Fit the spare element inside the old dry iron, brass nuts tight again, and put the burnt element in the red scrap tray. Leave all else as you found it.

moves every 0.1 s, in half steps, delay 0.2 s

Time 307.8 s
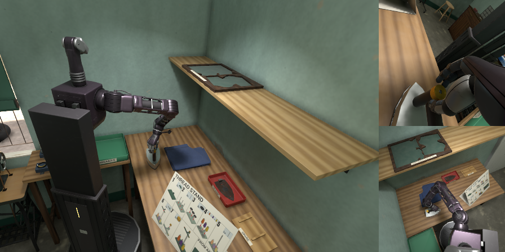C531 R456728538500600500475500403031t512517604i520561605m505561605r492533556l482532550e481635524

R496498500500398500500
R496500498500416500500e480492533
R496500500500450500500
R498500498500480500500
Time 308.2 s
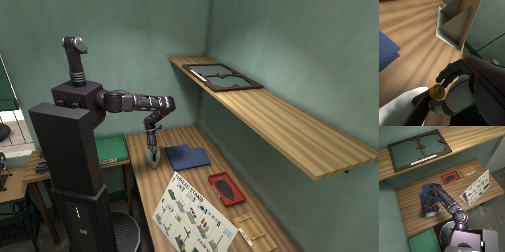C531 R456728538500600500546500411031t512517604i520561605m505561605r492533556l482532550e476635531

hold
hold
hold
Rt500505500i500496500m500495500
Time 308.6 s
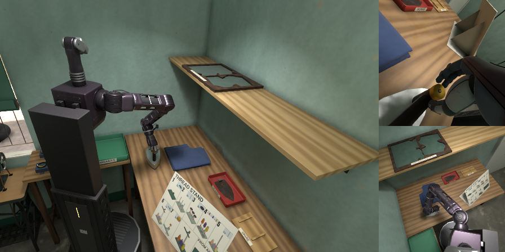C531 R456728538500600500554500416031t512517604i520561605m505561605r492533556l482532550e475634533

R496498500
Rm500495500
Rt500504500i500496500m500495499
Rt500504500m500495500
Rt500501500i500496500m500499500
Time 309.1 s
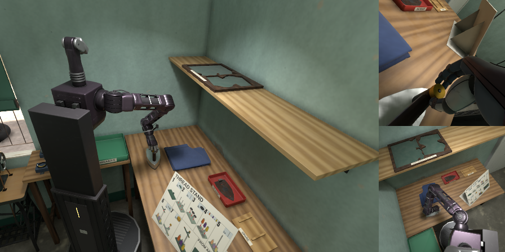C531 R456728538500600500553500415022t512522604i520557605m505556605r492533556l482532550e475634533

Rt500501499i499500500m500499499
Rt501507498i499498499m500497498r500501499l500501499
Rt501512497i499496499m500494498r500500497l501500498
Rt501509498i499496499m500495498
R498500498500514498500l501500498
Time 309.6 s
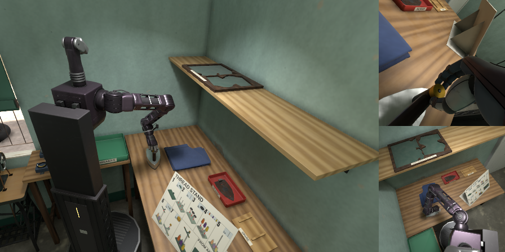C531 R456728538500600500553500415019t513523604i520555605m505554605r492534555l482533549e475634533

R498500498500540498500r500500498l501500498
R498500498500572500500r500500498
R498498498500598500500m500496499r500500498l500500498
R498498498500614500500
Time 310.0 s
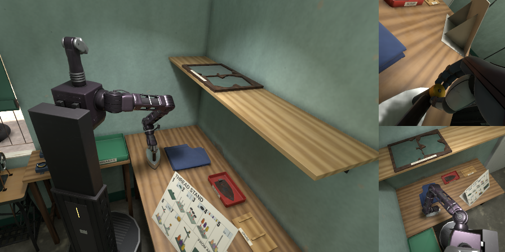C531 R456728538500600500531500405019t513523604i520555605m505554605r492533552l483533547e476635531

R498500498500620500500t500509498r500500498l500500498
R498500498500620500500t500511497i500496499m500495498r500500498
R498498498500620500500t500512497i500495499r500500498l500501498
R498498498502620500500t501513497m500494498r500501498e532492430
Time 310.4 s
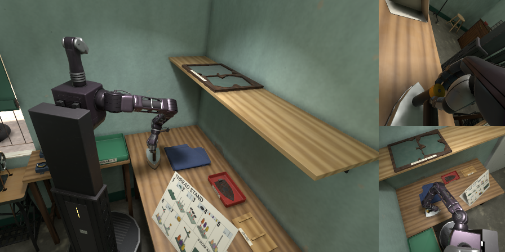C531 R456728538500600499453499412019t512523604i520555605m505554605r492533550l482533545e482636520

R498498496502620500500
R498500496502620500500l500501499
R498500496500620502500r500501499
R496498498500620502500
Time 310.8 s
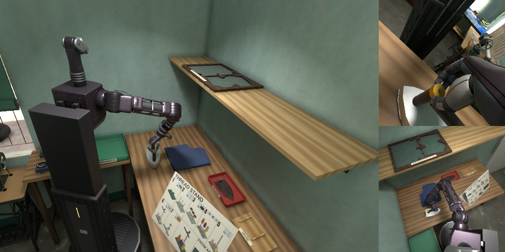C531 R456728538500600500403500474018t512523604i520554605m505554605r492534548l482534544e488634506

R496498498500620500500
R496500498502622500500
R496500498502622500500t503512496r499501500l500501500
R494498499502620500500
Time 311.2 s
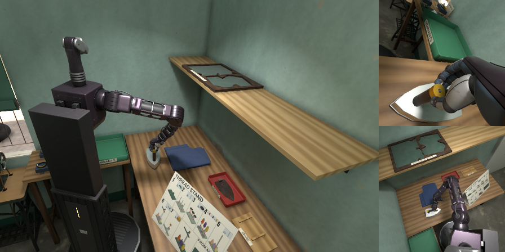C531 R456728538499600500416500554018t512524604i521554605m505554605r492535547l482535543e491631492

R494498501500620500500
R494498501500620500500
R494498501500620500500
R494498499500612498500e490538533
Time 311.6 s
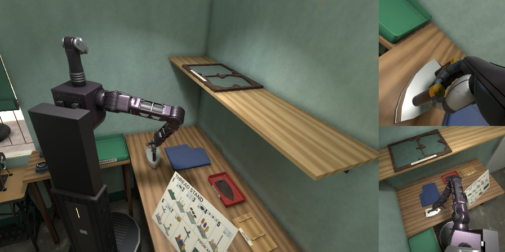C531 R456728538499600500483500599018t513524604i521555605m505554605r491535547l482535543e491631488

R494498501500598498500
R494498501500568498500
R494498501500534500500
hold
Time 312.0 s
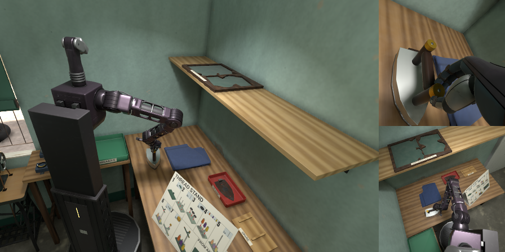C531 R456728538500600500548500588018t513524604i521555605m505554605r491535547l482536543e489638494

hold
hold
Rt500511497i499494498r500501499
R494498503
R492498503
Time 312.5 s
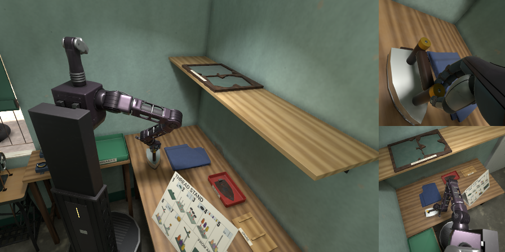C531 R456728538500600500552500586018t513524604i521555605m505554605r491536547l482536543e489639495

hold
hold
R494498503500494500500t501507498i499497499m500496498
R494498503500484500500t500501500i500499500m500499500
R494498503500464500500t500498500i500502500m500502500
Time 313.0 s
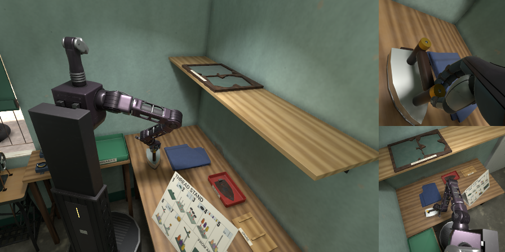C531 R456728538500600500552500586018t512524604i521554605m505554605r491536547l482536543e489639495

R494498501500440500500t501497500i500504500m500504500
R496500500500414500500t501496500i500506500m500504500
R500500500500394500500i500504500e511458475
R500500500500382500500m500503500r500500501l500500501
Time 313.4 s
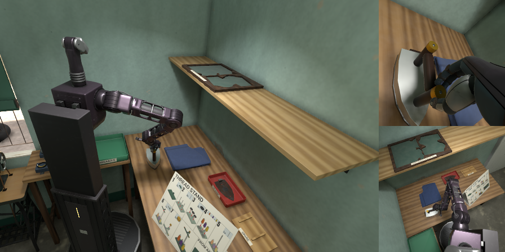C531 R455728538500600500525500597024t512521604i520557605m505557606r491536547l482536543e490635491

R500498500500380500500i500501500r500497503l501498503
R500498498500380500500r500498505l500499503
R500498500500380500500r500500503l500499502
R498498500498380500500r500500503l500500501
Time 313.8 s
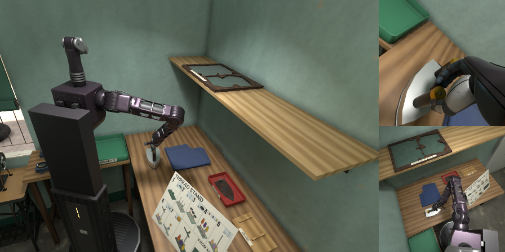C531 R455728538500600501449500586030t512518604i520560605m505561606r491534549l482534545e491630490

R498498500498380500500t500499500r500500504l500500501
R498498500498380500500r500499504l500500501
R498500500498380500500r500500502l500500501
R496500502498380500500r500500501l500500501
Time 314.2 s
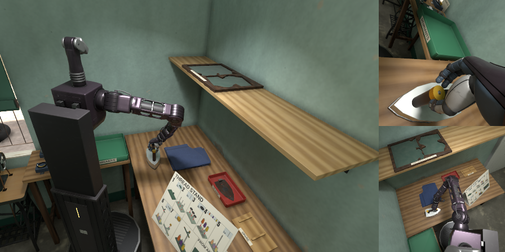C531 R456728538500600501402500521030t512518604i520560605m505561606r492534554l481534547e490632500

R496500502500380500500l500500501
R496498500500382500500l500500501
R496498500500382498500l501499502
R496498500500380498500
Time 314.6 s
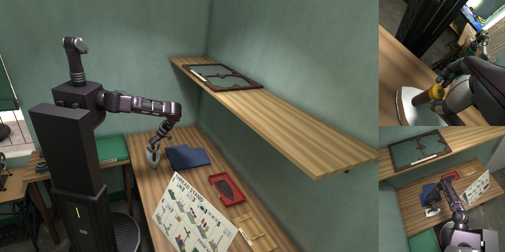C531 R456728538499600500418500443031t512517604i520560605m505561606r492534555l481534548e485635515

R496500498498378498500
R496500500498380498500
R496500500500384500500e470496550
R496500500500396500500
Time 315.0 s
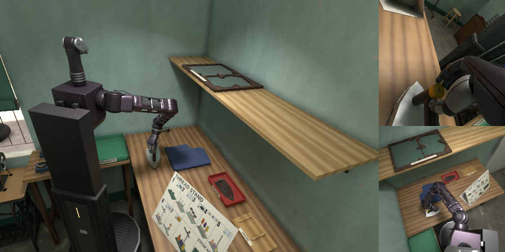C531 R456728538500600500486500401031t512517604i520560605m505561606r492534555l482533549e479636527

R496498498500414500500
R496498498500450500500
R496500498500480500500
hold
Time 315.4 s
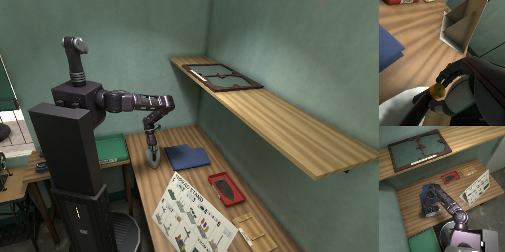C531 R456728538500600500550500413031t512517604i520560605m505561606r492534555l482533549e475634533

hold
hold
hold
hold
R500500496
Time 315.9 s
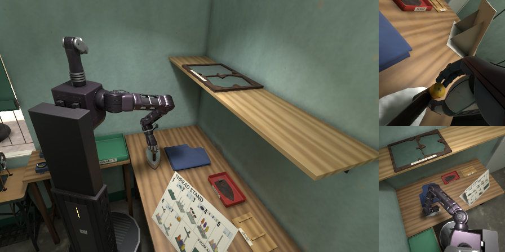C531 R456728538500600500553500415031t512517604i520560605m505561606r492534555l482533549e475635533

R502500496
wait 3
Rt500504501i499496501m500494500
hold
Rt500505500i500495500m500494500
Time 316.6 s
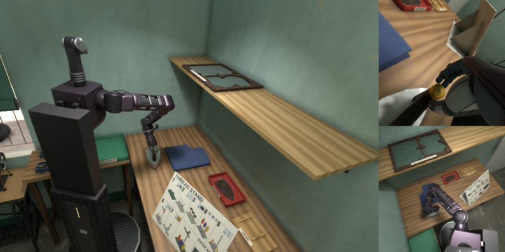C531 R456728538500600500553500415031t512517604i520560605m505561606r492534555l482533549e475635532

Rt500506500i500493500m500494500
Rt500506500i500493500m500494500
Rt500501499i500498499m500498499
Rt501507498i499497498m500497498r500500499
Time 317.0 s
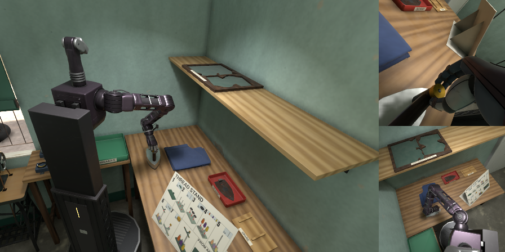C531 R456728538500600500553500415020t512522605i520555606m505554606r492534555l482533549e475635532

Rt501512496i499495498m500495497r500500497l500500498
Rt502515496i499493498m500493497
Rt502513496l501500498
R498498500500514500500t502513496i499492498r500500498l501501498
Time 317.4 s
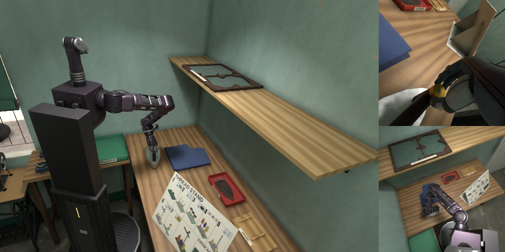C531 R456728538500600500553500415018t512523604i520555605m505554606r492534554l482533548e475635532

R498498500500540500500m500492497r500500498
R498498500500570500500r500500498l500500498
R498498500500598500500e521502469
R498498498500614500500r500500498l500500498
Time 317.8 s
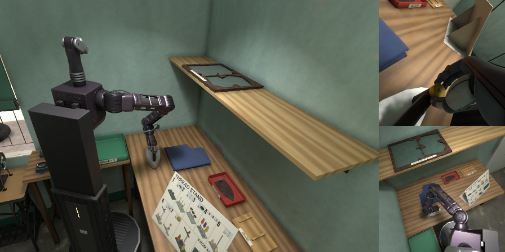C531 R456728538500600499538500407018t513524604i521554606m505554606r492534551l483534546e476635530

R498498498500622500500
R500498498500620500500
R498498498500620500500i498493498m500493497r500501498l500501499
R498498498500618500500
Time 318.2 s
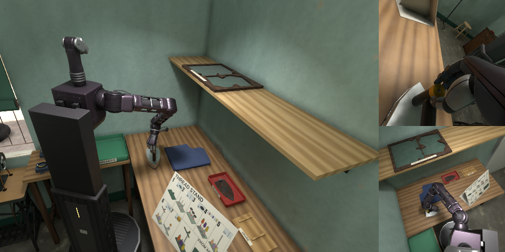C531 R456728538500600499462499407018t513523604i521554605m505553605r492534549l482534544e482636521

R498498498500620500500
R498498498500622500500e529484420
R498498498502620500500
R498498498502622500500
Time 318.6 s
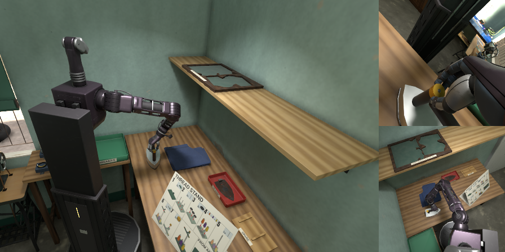C531 R456728538499600499407499464018t513523604i520554605m505553605r492535548l482535543e488635506

R496498496500620500500
R496498496500620500500
R496498498500618500500
R496496498500618500500
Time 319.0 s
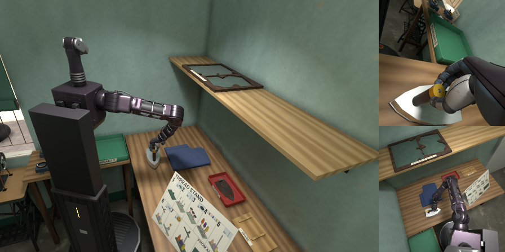C531 R456729538499600500411500546018t513523604i520554605m505553605r492535548l482535543e491631492

R494496499500620500500
R494498499500622498500
R494498499500622498500
R494498499500612500500
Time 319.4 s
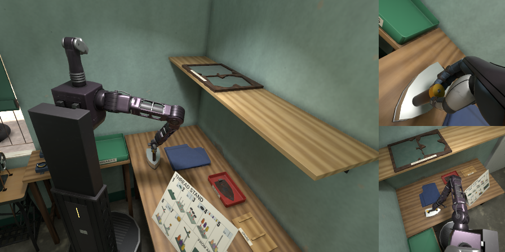C531 R456728538499600500473500596018t513523604i520554605m505553605r492535548l482535543e491631489

R494498499502596500500
R494498499502568500500
R494498499500536498500
hold
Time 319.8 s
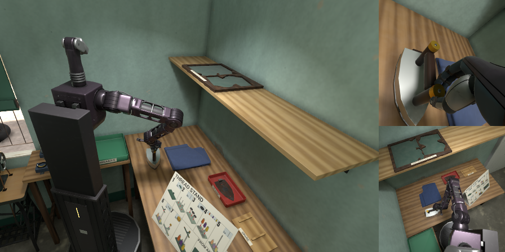C531 R456728538500600501543500590018t513523604i520554606m505553605r492535548l482535543e489639494

hold
hold
R494496501500494500500t501507499i499496499m500497499
R494496501500486500500t500499500i500499500m500499500
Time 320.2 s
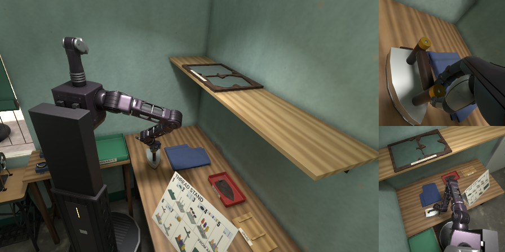C531 R456729538500600500552500586018t513523604i520554606m505553605r492535548l482535543e489640495

R496498500500468502500t500498500i500502500m500502500
R496498500500448502500t500496500i500504500m500504500
R496498500500422500500t500494500i500507500m500508500r500500502l500500501e511464473
R498498498500406500500t500496500m500507499r500498503l500498502
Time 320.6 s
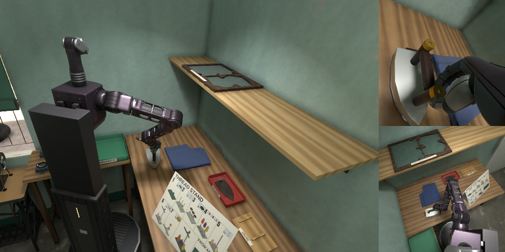C531 R456728538500600500534500594023t512521604i520556606m505556606r492535548l482535543e490637492

R500500498500396500500t500498500m500504499r500499505l500498505
R500500500500394500500i500500499r500500503
R500498500500394500500m500499500r500500502
R498498500500396500500r500500502
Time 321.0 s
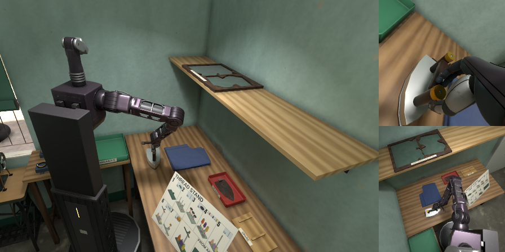C531 R456728538500600500468500595032t512517604i520562606m505562605r492533552l482533548e491631488

R498498500500408502500l501500501e498504518
R498498500498424500500r500500502l501500501
R498498498498456500500l500500501
Rr500500501l500500501
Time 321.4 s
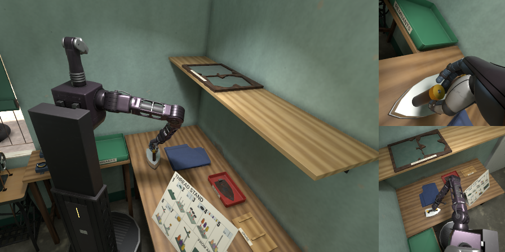C531 R456728538500600500418500557032t512517604i520561605m505561605r492533554l482533549e491630491

hold
R496498500500500500500
hold
R498500500
hold
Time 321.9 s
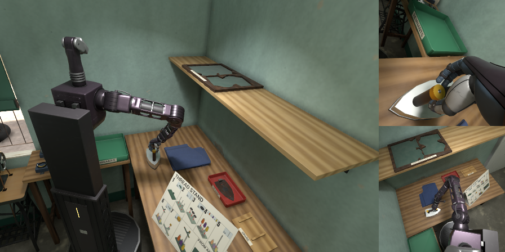C531 R456728538500600500413499550032t512517604i520561605m505561605r492533555l482533550e491631493

hold
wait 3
R496498502
hold
hold
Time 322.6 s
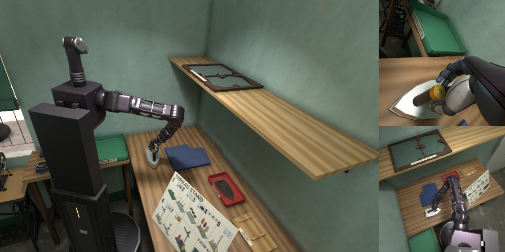C531 R456728538500600500413499550032t512517604i520561605m505561605r492533555l482533550e491631493

hold
Rt500505500i500496500m500495500
hold
Rt500505500m500495500
Rt500504500i500496500m500495500
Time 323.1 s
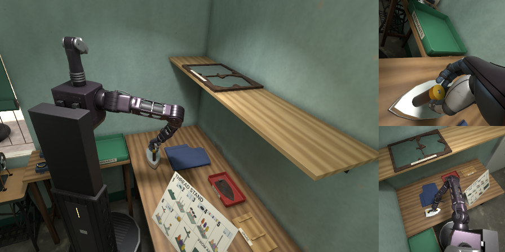C531 R456728538500600500413499550025t512520604i520558605m505558605r492533555l482533550e491631493

Rt500499500m500495500
Ri500496500m500495500
Ri500496501m500501500
hold
